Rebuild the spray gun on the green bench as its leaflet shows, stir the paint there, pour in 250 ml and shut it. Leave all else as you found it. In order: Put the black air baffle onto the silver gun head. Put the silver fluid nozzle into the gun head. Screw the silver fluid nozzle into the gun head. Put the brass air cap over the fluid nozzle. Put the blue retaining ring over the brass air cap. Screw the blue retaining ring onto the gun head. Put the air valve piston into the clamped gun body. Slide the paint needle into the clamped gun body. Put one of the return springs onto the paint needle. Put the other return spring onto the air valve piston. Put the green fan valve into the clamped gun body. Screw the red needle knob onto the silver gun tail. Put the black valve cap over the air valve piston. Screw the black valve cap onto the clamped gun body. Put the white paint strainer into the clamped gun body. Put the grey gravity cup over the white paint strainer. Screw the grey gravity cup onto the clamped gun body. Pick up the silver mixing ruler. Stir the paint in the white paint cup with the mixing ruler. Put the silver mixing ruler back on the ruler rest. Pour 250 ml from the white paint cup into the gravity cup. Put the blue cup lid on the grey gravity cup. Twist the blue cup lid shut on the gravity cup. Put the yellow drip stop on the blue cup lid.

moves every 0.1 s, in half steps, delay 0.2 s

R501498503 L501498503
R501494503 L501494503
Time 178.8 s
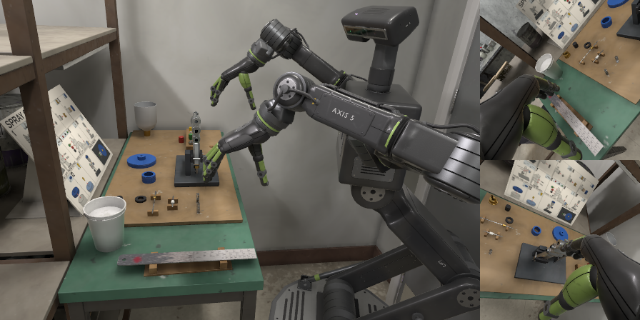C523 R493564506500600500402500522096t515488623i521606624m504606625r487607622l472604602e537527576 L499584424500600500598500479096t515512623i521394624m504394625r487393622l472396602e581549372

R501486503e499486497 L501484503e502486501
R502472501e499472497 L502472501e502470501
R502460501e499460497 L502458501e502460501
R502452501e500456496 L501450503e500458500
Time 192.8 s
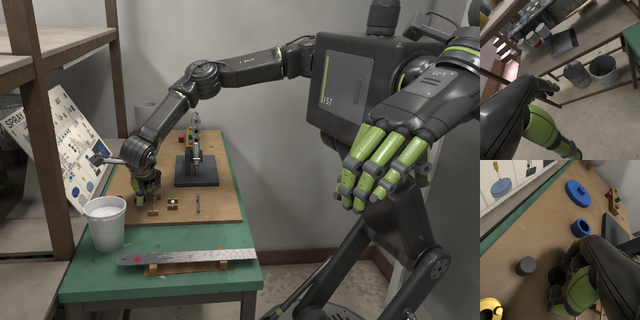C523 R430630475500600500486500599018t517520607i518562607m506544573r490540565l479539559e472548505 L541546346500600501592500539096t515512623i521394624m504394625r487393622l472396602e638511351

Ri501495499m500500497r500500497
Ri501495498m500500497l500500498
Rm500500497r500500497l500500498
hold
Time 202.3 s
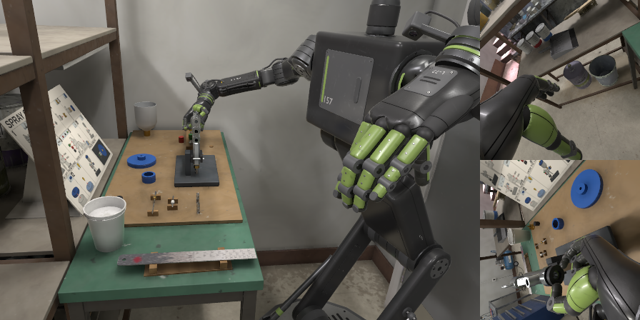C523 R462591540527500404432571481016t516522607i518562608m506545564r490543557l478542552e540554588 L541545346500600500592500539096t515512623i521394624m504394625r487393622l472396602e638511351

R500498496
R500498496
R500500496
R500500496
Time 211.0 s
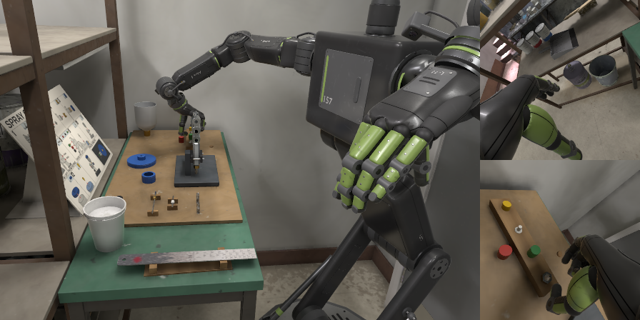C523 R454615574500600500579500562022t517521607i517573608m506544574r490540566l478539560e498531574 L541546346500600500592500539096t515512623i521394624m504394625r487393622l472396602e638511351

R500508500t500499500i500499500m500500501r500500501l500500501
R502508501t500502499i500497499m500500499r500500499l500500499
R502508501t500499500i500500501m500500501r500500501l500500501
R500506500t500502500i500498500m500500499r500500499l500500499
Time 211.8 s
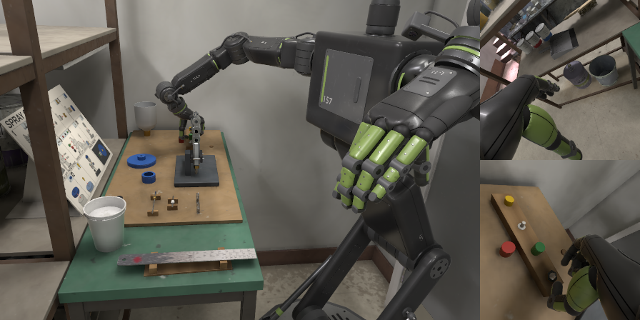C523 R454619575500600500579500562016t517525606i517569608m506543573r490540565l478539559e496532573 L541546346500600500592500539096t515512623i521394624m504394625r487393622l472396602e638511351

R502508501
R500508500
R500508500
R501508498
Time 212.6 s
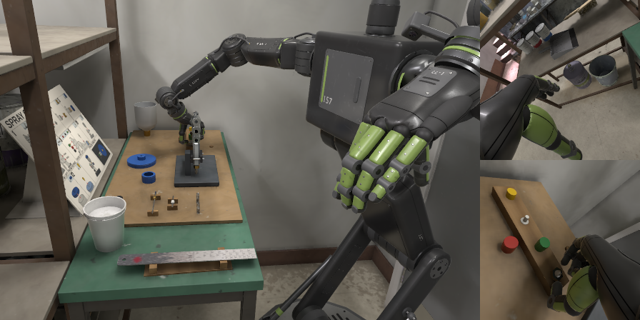C523 R454623575500600500579500562017t517524607i517570608m506543574r490540566l478539560e495534571 L541546346500600500592500539096t515512623i521394624m504394625r487393622l472396602e638511351

R501504498
hold
R502502501
R502502501
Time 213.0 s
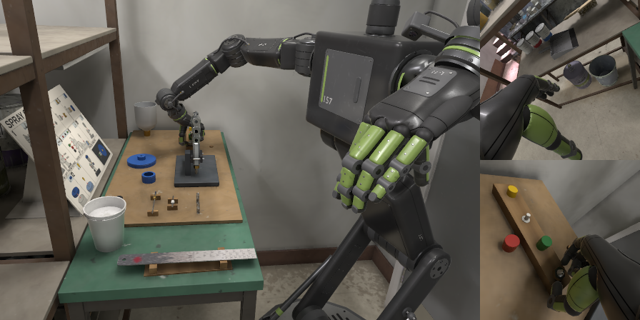C523 R454625575500600500579500562017t517524607i517570608m506543574r490540566l478539560e494534570 L541546346500600500592500539096t515512623i521394624m504394625r487393622l472396602e638511351

R500498500
hold
R500498500
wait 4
Rt501501500i500499500
Rt501505500i500495500
hold
Ri500495500
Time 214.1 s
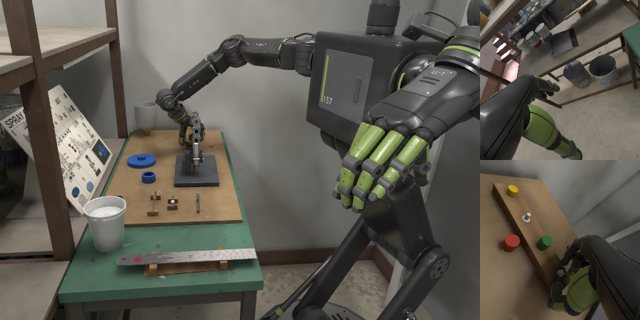C523 R454625575500600500579500562017t517524607i517570608m506543574r490540566l478539560e494534570 L541546346500600500592500539096t515512623i521394624m504394625r487393622l472396602e638511351

Ri501495500
Rt500501500i501495500
Rt500502500i501495500
Rt500501500i500499500
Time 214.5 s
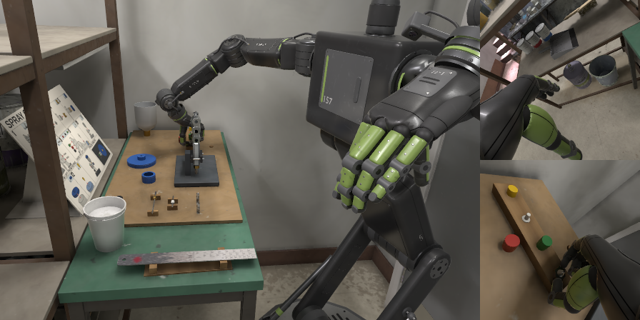C523 R454625575500600500579500562009t518529607i518563608m506543574r490540566l478539560e494534570 L541546346500600500592500539096t515512623i521394624m504394625r487393622l472396602e638511351

Rt500501499i500498499m500500499r500500499l501500499
Rt500504497i500496497m500500497r500500497l501500497
R502502501
Rt500504498i501495498m500500497r500500497l501500497
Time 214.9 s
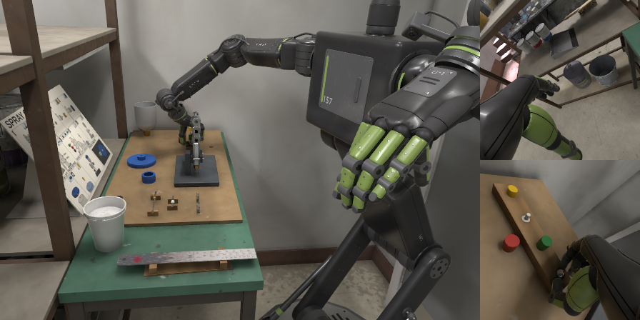C523 R454625575500600500579500562007t518530607i518561608m506543574r490540565l479539559e494534570 L541546346500600500592500539096t515512623i521394624m504394625r487393622l472396602e638511351

Rm500500497r500500497l501501497
Rm500500497
R502502501499502502500i501494498m500500497r500500497l500500498
Rm500500497r500501497l500500498
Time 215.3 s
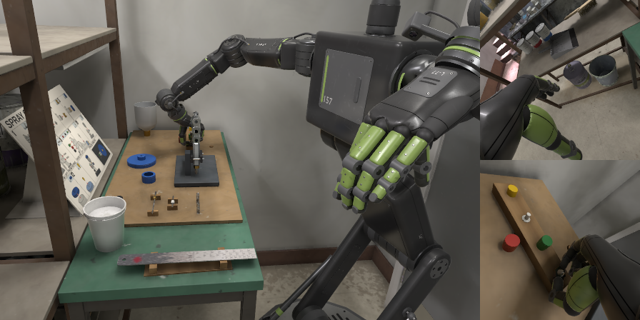C523 R454625575500600500579500562006t518531606i518561608m506544569r490540561l479540555e494534570 L541546346500600500592500539096t515512623i521394624m504394625r487393622l472396602e638511351

R502500501500500500500
Rm500500497r500501498l500501498
hold
hold
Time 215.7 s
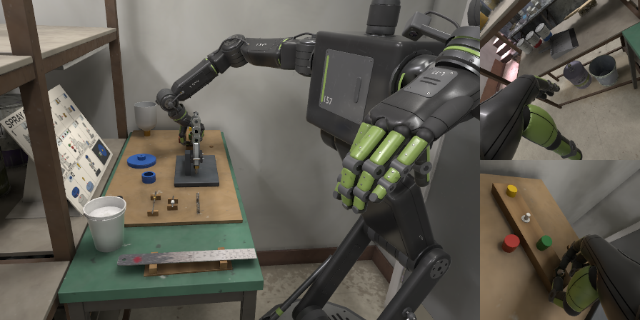C523 R454625575500600500579500561006t518531606i518561608m506544566r490541558l479540553e494534570 L541546346500600500592500539096t515512623i521394624m504394625r487393622l472396602e638511351

Rm500501498r499501499l500501499
hold
hold
Rr500502499
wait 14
R500478500
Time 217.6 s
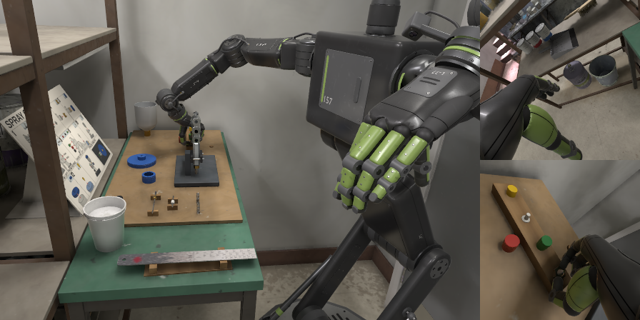C523 R454625575500600500579500561007t518531606i518561608m506545563r490543556l478542551e494534570 L541546346500600500592500539096t515512623i521394624m504394625r487393622l472396602e638511351

R496454503498498504500
R481446515489488513500
R464450527479476521500
R456456534471468528500
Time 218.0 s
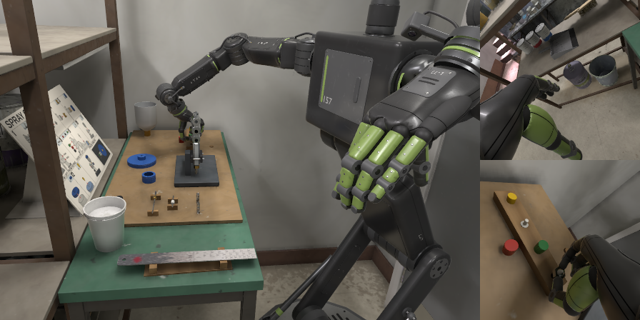C523 R453619575498600498578503563006t518531606i518561608m506545563r490543556l478542551e496533572 L541546346500600500592500539096t515512623i521394624m504394625r487393622l472396602e638511351

R457460537468464533500
R467462531466460537500
R480462519465460539500
R493464505463460538500
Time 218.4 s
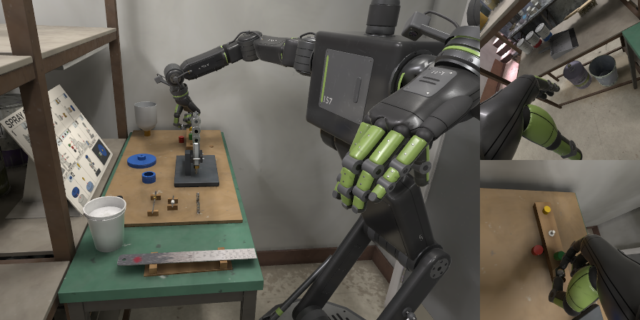C523 R443610582481595474557533575006t518531606i518561608m506545563r490543556l478542551e507531581 L541546346500600500592500539096t515512623i521394624m504394625r487393622l472396602e638511351

R504464493464460536500
R512466484466462537500e580522524
R519468476466462537500e578528518
R525470468464460536500e570530512
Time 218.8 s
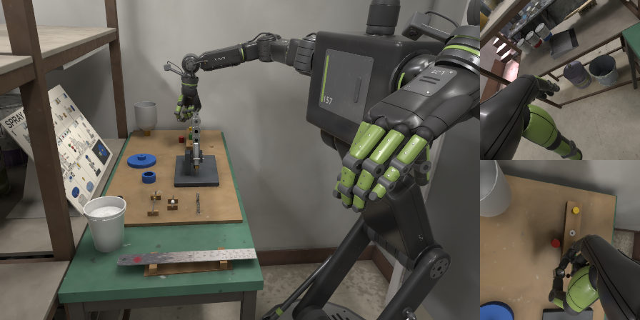C523 R441602581470576443521564574006t518531606i518561608m506545563r490543556l478542551e524533588 L541545346500600500592500539096t515512623i521394624m504394625r487393622l472396602e638511351

R528472462464460536500e564532507
R531474455464460536500e557538502
R534476450464460536500e548544497
R536478442464460536500e537548494
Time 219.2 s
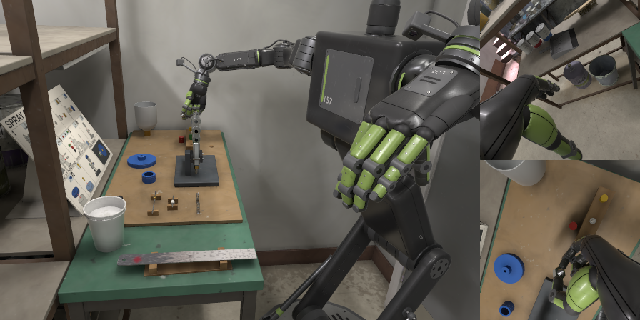C523 R447595573473550418482581556006t518531606i518561608m506545563r490543556l478542551e539539591 L541545346500600500592500539096t515512623i521394624m504394625r487393622l472396602e638511351

R537482438465460534500e532554489
R535484437467460535500e521556486
R533486438468462533500e511554483
R525490445472468529500
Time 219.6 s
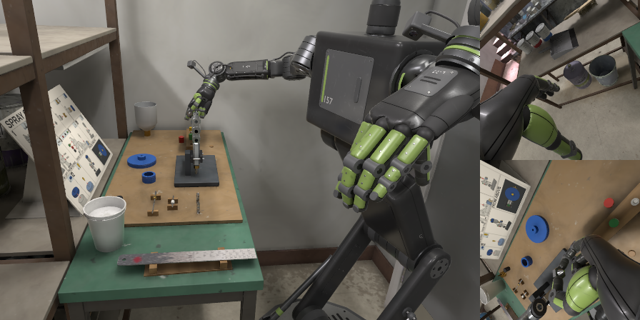C523 R454590562487525404452583528006t518531606i518561608m506545563r490543556l478542551e548549590 L541545346500600500592500539096t515512623i521394624m504394625r487393622l472396602e638511351

R518494455478476522500
R510498467484484514500
R505498476491488509500
R503500486496494504500
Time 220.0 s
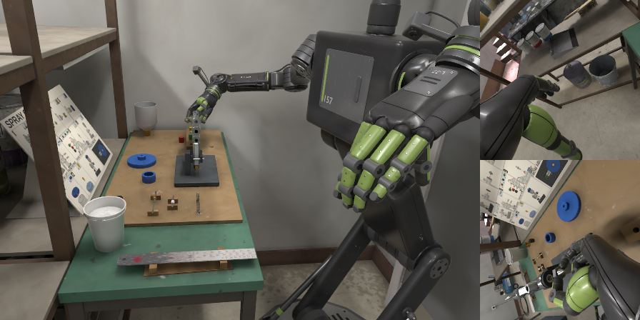C523 R461588549509502400431572496006t518531606i518561608m506545563r490543556l478542551e549559587 L541545346500600500592500539096t515512623i521394624m504394625r487393622l472396602e638510351

hold
hold
hold
hold
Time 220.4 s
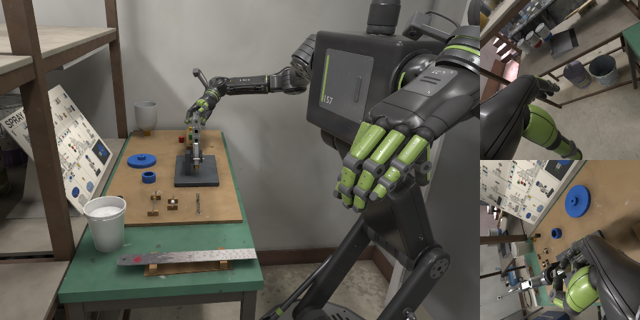C523 R462587547513499401429570490006t518531606i518561608m506545563r490543556l478542551e548561586 L541545346500600500592500539096t515512623i521394624m504394625r487393622l472396602e638510351

hold
R498500499
hold
Rt499502499i501493497
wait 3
R497500496502500501500
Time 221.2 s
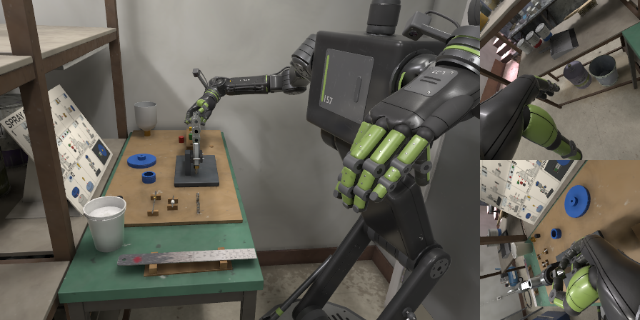C523 R462588547513499401429570491007t518531607i518561608m506545563r490543556l478542551e548561586 L541545346500600500592500539096t515512623i521394624m504394625r487393622l472396602e638510351

R498502495
R498502495503500499500
R500500496503500499500
R500500496
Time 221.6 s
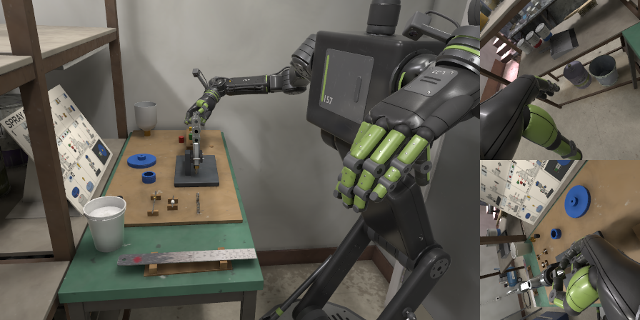C523 R462588546513500401429570491007t518531607i518561608m506545563r490543556l478542551e548561586 L541545346500600500592500539096t515512623i521394624m504394625r487393622l472396602e638510351

R500500496502500501500
R499500493
hold
R500500496
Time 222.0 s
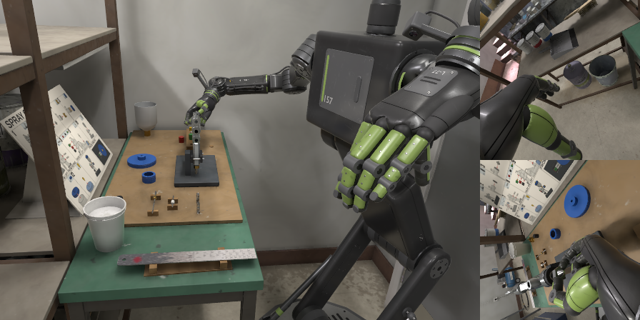C523 R462588545513502401429570492007t518531607i518561608m506545563r490543556l478542551e548561586 L541545346500600500592500539096t515512623i521394624m504394625r487393622l472396602e638510351

hold
R500500496
R500498496
R500498496
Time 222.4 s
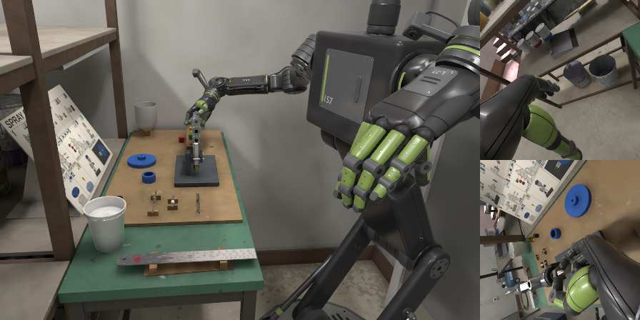C523 R462589545513502401429570492007t518531607i518561608m506545563r490543556l478542551e549561586 L541545346500600500592500539096t515512623i521394624m504394625r487393622l472396602e638510351

R500498496
R500500496
R500500496
R500498496
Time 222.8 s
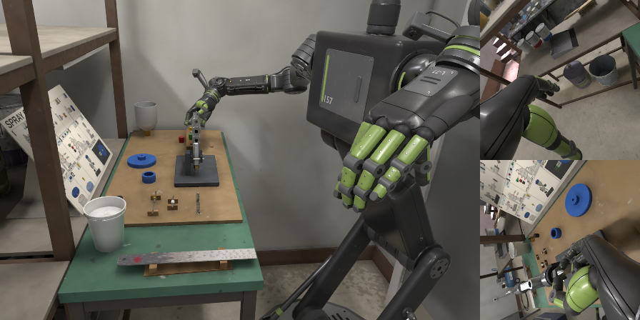C523 R462589544513502401429570492007t518531607i518561608m506545563r490543556l478542551e549561586 L541545346500600500592500539096t515512623i521394624m504394625r487393622l472396602e638510351

R500498496
R500498496
R500498496
R500498496
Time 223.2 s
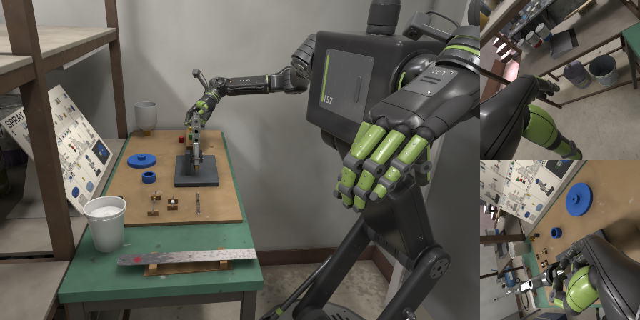C523 R462589543513502401429570492007t518531607i518561608m506545563r490543556l478542551e549561586 L541545346500600500592500539096t515512623i521394624m504394625r487393622l472396602e638510351

R500500496
hold
hold
hold
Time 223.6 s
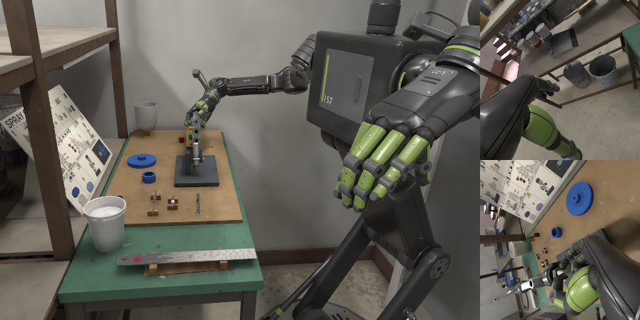C523 R462589542513502401429570492007t518531607i518561608m506545563r490543556l478542551e549561586 L541545346500600500592500539096t515512623i521394624m504394625r487393622l472396602e638510351

R498498499502500492500
R498498499503500479500
R499498497503500470500
R501498498504500469500
R500498500503500475500
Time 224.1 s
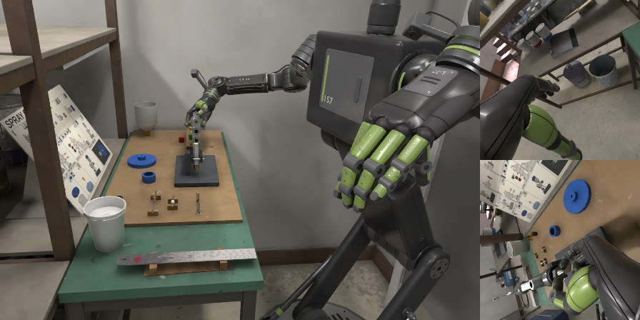C523 R462589542513502401434575493007t518531607i518561608m506545563r490543556l478542551e548559587 L541545346500600500592500539096t515512623i521394624m504394625r487393622l472396602e638510351

R499498502502500487500
R499498502
R499498502
R499498502
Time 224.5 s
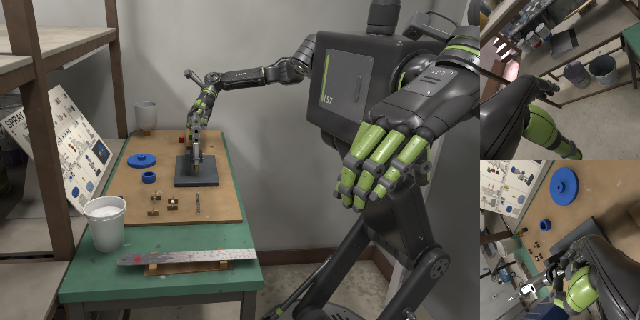C523 R462589543513502401448585495007t518531607i518561608m506545563r490543556l478542551e545553589 L541545346500600500592500539096t515512623i521394624m504394625r487393622l472396602e638510351

R498498504e501508498
hold
hold
hold
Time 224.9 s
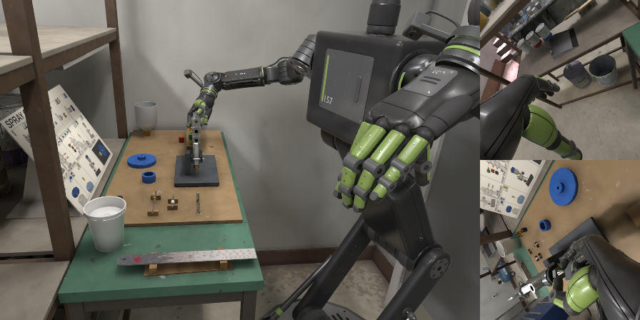C523 R462588543513502401448585495007t518531607i518561608m506545563r490543556l478542551e544554589 L541545346500600500592500539096t515512623i521394624m504394625r487393622l472396602e638510351

hold
R501500503498500513500
R499500506497500525500
R498500508496500531500
